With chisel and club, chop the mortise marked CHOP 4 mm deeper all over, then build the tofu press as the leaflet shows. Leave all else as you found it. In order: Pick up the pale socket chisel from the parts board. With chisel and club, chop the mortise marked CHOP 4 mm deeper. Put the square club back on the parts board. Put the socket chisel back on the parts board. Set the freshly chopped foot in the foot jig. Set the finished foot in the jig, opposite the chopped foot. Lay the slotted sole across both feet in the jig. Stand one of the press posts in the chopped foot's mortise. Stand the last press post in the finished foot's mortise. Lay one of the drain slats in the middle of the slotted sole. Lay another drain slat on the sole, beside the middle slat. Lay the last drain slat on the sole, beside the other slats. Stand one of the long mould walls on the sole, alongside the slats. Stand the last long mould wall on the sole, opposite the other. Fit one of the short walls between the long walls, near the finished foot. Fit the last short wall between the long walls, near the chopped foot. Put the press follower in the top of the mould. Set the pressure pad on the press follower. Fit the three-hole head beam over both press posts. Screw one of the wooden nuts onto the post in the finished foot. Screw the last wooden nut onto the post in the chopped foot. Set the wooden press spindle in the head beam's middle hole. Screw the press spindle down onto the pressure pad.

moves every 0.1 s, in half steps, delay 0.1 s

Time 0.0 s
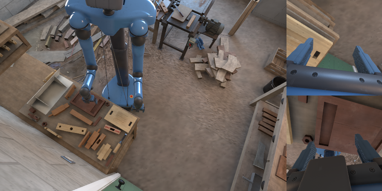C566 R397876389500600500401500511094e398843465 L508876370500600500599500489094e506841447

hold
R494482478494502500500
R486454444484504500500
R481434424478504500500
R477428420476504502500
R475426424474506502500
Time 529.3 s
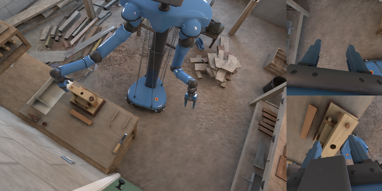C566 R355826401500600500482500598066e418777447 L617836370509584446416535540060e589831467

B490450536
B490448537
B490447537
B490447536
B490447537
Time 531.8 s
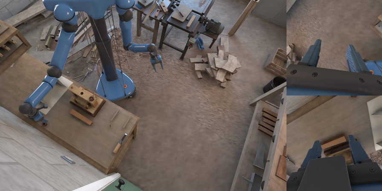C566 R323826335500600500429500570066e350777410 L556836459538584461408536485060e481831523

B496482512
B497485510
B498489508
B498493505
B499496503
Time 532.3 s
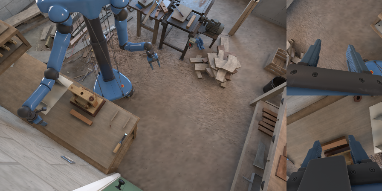C566 R323826330500600500426500567066e346777406 L550836464540584463408536481060e472831524

hold
hold
hold
hold
hold
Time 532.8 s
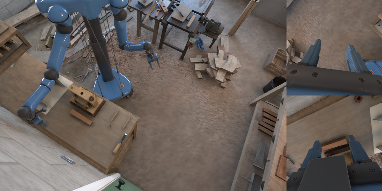C566 R324826329500600500425500567066e346777405 L550836465540584463409535480060e471831524

R480494504500484500500
R464486508500468500500
R458482510500464500500
R458482512500462500500
R460482512500462500500
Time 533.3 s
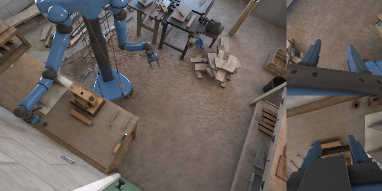C566 R317824331500600500414500552066e343776406 L549836464540584463409535481060e471831524

R458484512500462500500
R460484514500464500500
R458482514500464500500
R460482514500462500500
R460484516500462500500
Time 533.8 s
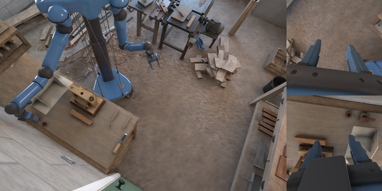C566 R306819334500600500402500518066e336773407 L549836464540584463409535480060e471831524

R460484516500464500500
R460482516500464500500
R460482518500462500500
R460484518500462500500
R462484518500464500500
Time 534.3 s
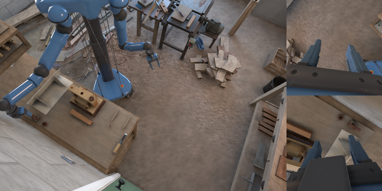C566 R295814338500600500402500482066e330770408 L549836464540584463409535480060e471831524

R462484520500464500500
R462482520500464500500
R464484518500466500500
R478490512500478500500
hold
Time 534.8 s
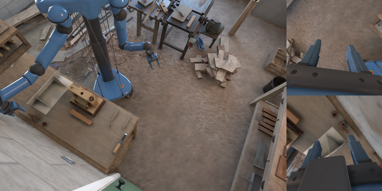C566 R283810344501600500415500448066e324767411 L549836464540584463409535480060e471831524

hold
R500500500
hold
R500502500 L500504500
R500510502e502512500 L500510502e500510500
